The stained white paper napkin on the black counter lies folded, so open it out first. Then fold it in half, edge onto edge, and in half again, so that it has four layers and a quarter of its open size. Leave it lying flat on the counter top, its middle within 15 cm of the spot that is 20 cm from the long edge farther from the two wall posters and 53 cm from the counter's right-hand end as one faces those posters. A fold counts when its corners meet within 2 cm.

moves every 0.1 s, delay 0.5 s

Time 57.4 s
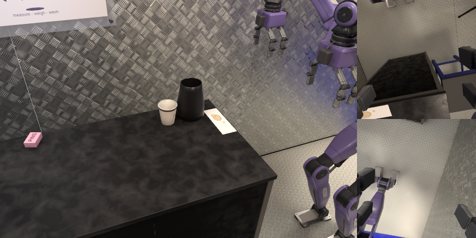C535 R592619550500600500464500593128e644554617 L613614447500600500536500407128e666566383

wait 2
L499501503501500500500
L498503507503499499500
L498506511505499499500e498499502
L497508516506498499500e497498503
L496509520508497498500e494499504
L494510524510497497500e493500504
L493511528511496497500e492499505
L492512532513494497500e492500505
L490512534514493497500e491500506
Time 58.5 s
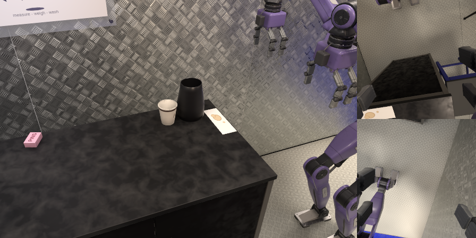C535 R592619550500600500464500593128e644554617 L613616451501600505537504407128e665566384

L489512536515491496500e490501506
L486512538516489496500e490499507
L483512539517487496500e489500508
L480511539518486496500e488499510
L476511538518484496500e488499510
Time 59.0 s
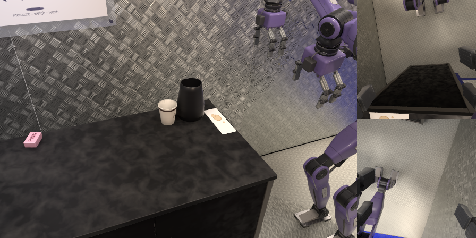C535 R592619550500600500464500593128e644554617 L609622466505597525546520413128e661566386

L473510536517482497500e487501510
L470511534516481497500e486502511
L468512533516481498500e485503512
L467512531515480500500e484502515
L467512528514480501500e484501516
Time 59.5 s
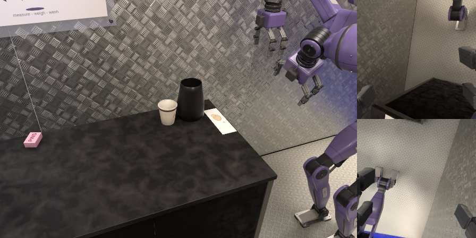C535 R592619550500600500464500593128e644554617 L600629487504584554565539435128e655565391

L468513526513481503500e483502518
L469516523511481504500e482504519
L472517519509480504500
L474518514507480505500
L477521509504480506500e482504524
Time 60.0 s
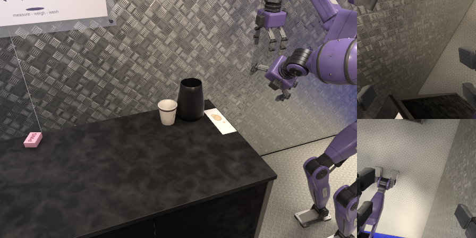C535 R592619550500600500464500593128e644554617 L583635505484566574583549475128e646566399

L479522503502480506500
L482525495500480507500
L485525489498480507500
L488525483495479507500e485506527
L491523478493479507500
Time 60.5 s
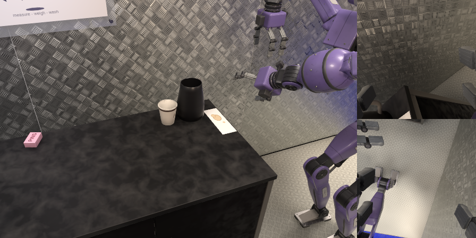C535 R592619550500600500464500593128e644554616 L567644515453550573581556514128e636568409

L495522474491480507500
L498519470489481508500
L502516468488482508500
L505512467487483508500e491506524
L508508467486484509500e491506527
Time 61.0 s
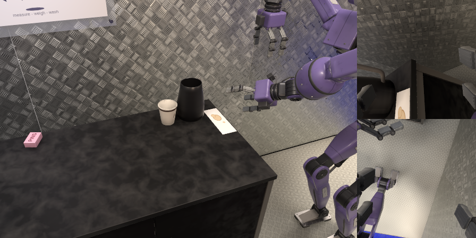C535 R592619550500600500464500593128e644554617 L558657510424544547563567539128e628571422

L510504468486485509500e492508525
L512500469486486508500e494508521
L514498471486487508500e495508520
L514494474486488508500e495508518
Re500499500 L514491478487490508500e496506517
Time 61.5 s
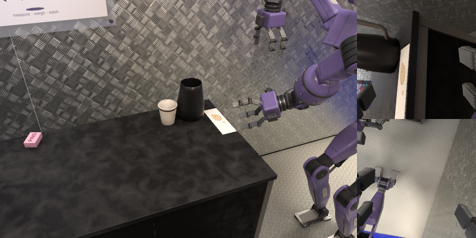C535 R592619550500600500464500593128e644554617 L559665493408537510538583540128e622575434

L513491481488491507500e497505517
L514493484488492506500
L511488487490494506500
L511491489491495505500
L509493491493495505500
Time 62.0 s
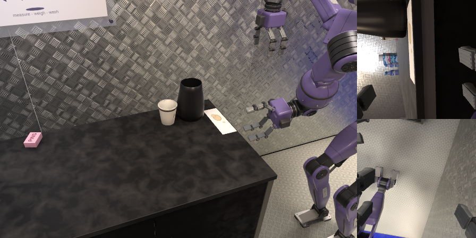C535 R592618550500600500464500593128e644554617 L565663478404520481516596523128e619579445

L507494495494496504500
L505496497496498502500
L503497498498499501500
L502499498499499501500
hold
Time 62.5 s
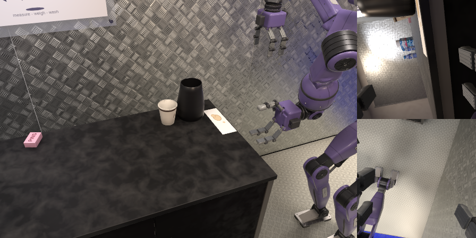C535 R592619550500600500464500593128e644554617 L572659470406505467504600505128e617581452

hold
hold
hold
Re494510505
Re487522510
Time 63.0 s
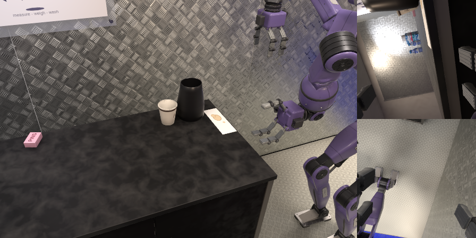C535 R592619550500600500464500593128e644554617 L574657468407500464500600500128e617582454

Re484527511
Re485525508
Re486522506
Re488518504 L500499500
Re491514503
Re492512502
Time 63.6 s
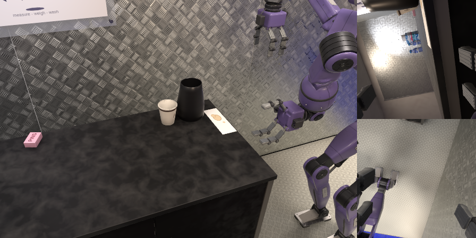C535 R592619550500600500464500593128e641559619 L574657468407500464500600500128e617583454

hold
Re495508501
hold
Re496506501
L500500500
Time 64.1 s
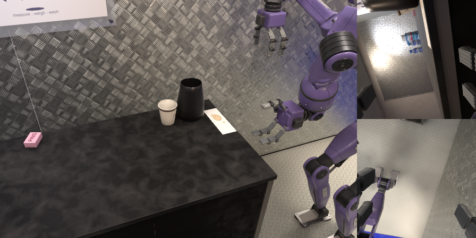C535 R592619550500600500464500593128e635569622 L574657468407500464500600500128e617582454

Re497505501
hold
hold
Re497504500
hold
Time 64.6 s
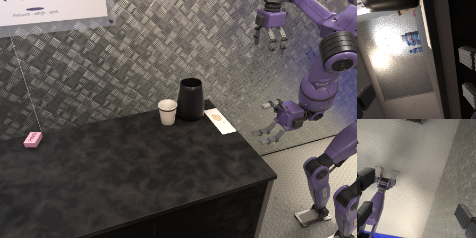C535 R592619550500600500464500593128e633573622 L574657468407500464500600500128e617582454

R499500498500500500460
R492503485500504500460
R481506467500508500460e462502476
R475509456500510500500e454501468
R473509453500510501500e456501465
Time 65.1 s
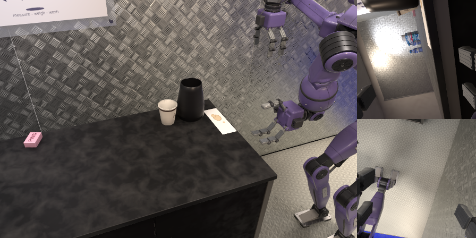C535 R592619550500600500464500593128e631575622 L574657468407500464500600500128e617582454

R475509454500511501460e460502464
R476508455499511500460
R475508455499510501460
R474510455499510501470
R475509454499511501500
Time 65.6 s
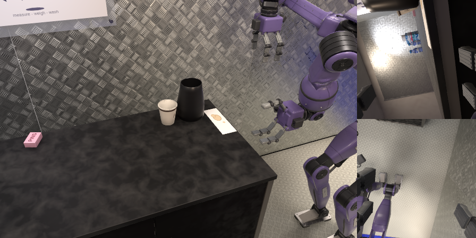C535 R586621538501600500474500597123e618576614 L574657469407500464500600500128e617582454

R475509454499511501500
R475509455499511501500
R474509456499510500500e483503457
R472516464499507501500
R469525474
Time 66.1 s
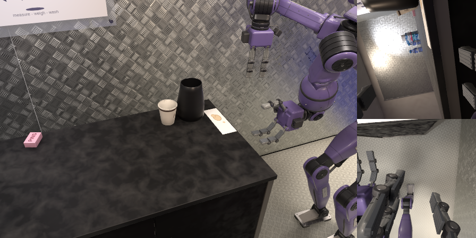C535 R572626513501600501494499600042e598578592 L574657468407500464500600500128e617582454

R467531481
R467532483
R467532483
R468531483
R478521489e497508481
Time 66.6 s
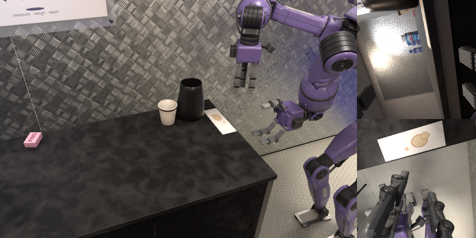C535 R558631490501600501512499599038e587581568 L574657468407500464500600500128e617582454

R491509496e499501493
hold
R501500501500500500500
hold
hold
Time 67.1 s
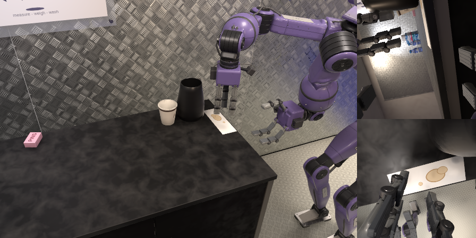C535 R541648479500600500512500599038e582590552 L574657468407500464500600500128e617582454

R497520501
R494536502
R495531502
R498513501
R500505500
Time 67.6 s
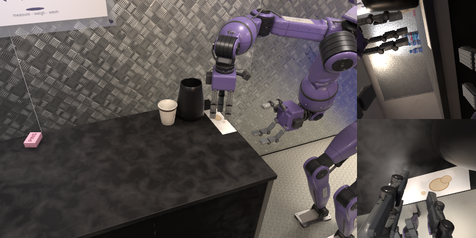C535 R539650478500600500512500599038e582590550 L574657468407500464500600500128e617582454

R501504500
hold
R500505501
hold
hold
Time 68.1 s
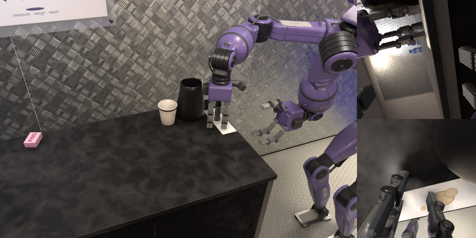C535 R537661479500600500512500599038e582596550 L574657468407500464500600500128e617582454

hold
hold
R500504500
R500503499
R501501498
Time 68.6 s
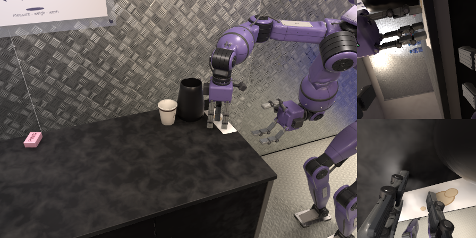C535 R537661479500600500512500599038e582596550 L574657468407500464500600500128e617582454

R506501492
R510501485
R512501482
R512501481
R512501482e500496488
R512501482e500498488
R512501482e501500490
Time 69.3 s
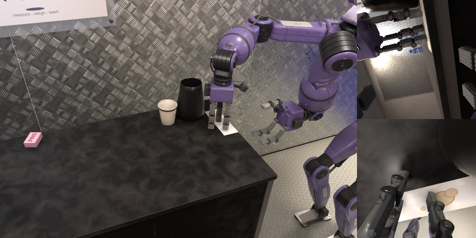C535 R538661477500600500512500599038e582596549 L574657469407500464500600500128e617582454

R512501482
R512501482
R512501482
R512501482
R510501484
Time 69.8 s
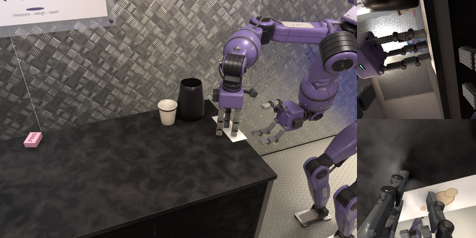C535 R545661467500600500512500599038e582596543 L574657468407500464500600500128e617583454

R506501490
R502500497
R500493500
R500487501499499500500
R501489503494496500500
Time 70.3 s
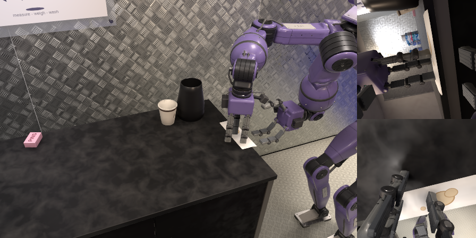C535 R551661457500600500512500599038e582596536 L574657468407500464500600500128e617582454

R502495506489492499500
R502498509487490498500e498505535
R502497509486489498500e500503537
R503497508486489498500e501506534
R503496508486490498500
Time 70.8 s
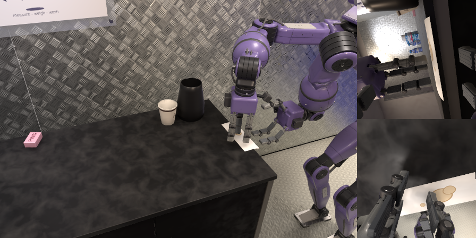C535 R553658455500600499511501599038e582595534 L574657468407500464500600500128e617582454

R503498509487490498500
R502498508487490498500 L498500499
R502498507486490498500 L486497495
R503497508486490498500 L474494490
R503497509487489498500 L468492488
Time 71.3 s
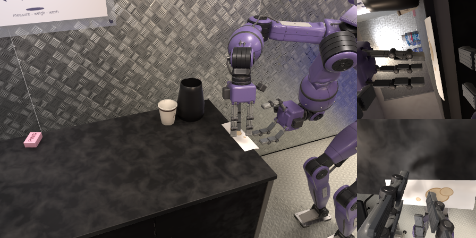C535 R554656460505597475492526596038e582597552 L574657468407500464500600500128e617582454

R502498508488490498500 L470491489
R501499504492494499500 L478491491
L484494489
L489492494
L498491499
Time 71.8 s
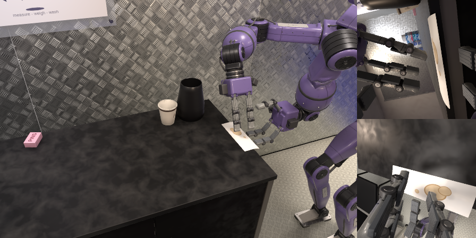C535 R556654464516587453476549583038e584604567 L566655466407500464500600500128e618580452

R500500501 L500494500
hold
hold
hold
R501504500
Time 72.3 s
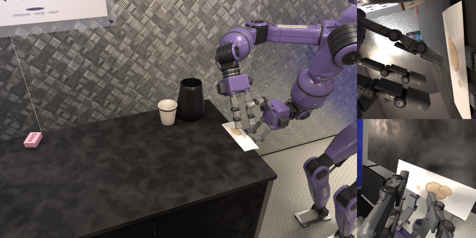C535 R556654466521582446471557576038e585607572 L558651462407500464500600500128e619575449

R501508501
R501508501
R500505500
R500505500
R500505500
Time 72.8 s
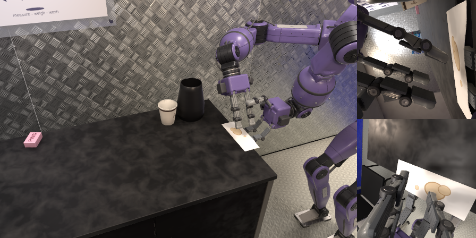C535 R556654466520582446471557576038e585607572 L558650462407500464500600500128e620573449

R500503500
hold
R502501501
R504501501
R505501502
